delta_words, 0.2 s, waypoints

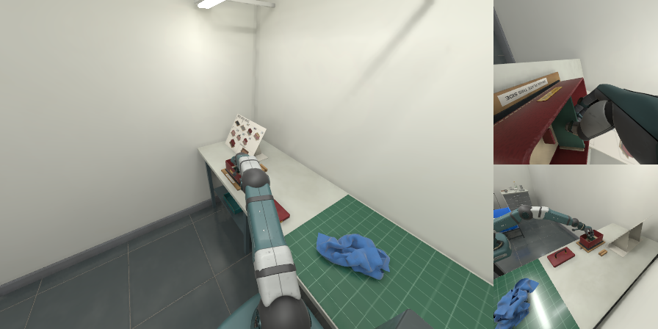R -46 651 918, 33 83 44, -67 -12 74, 0, tips 15 38 124, 24 53 125, 6 52 125. Base. Head -33 35. Camera 733, 0 57 82, 100 0 0

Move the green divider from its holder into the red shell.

R down 2 tipaway 0 open 7t500496500i500505500m500505500
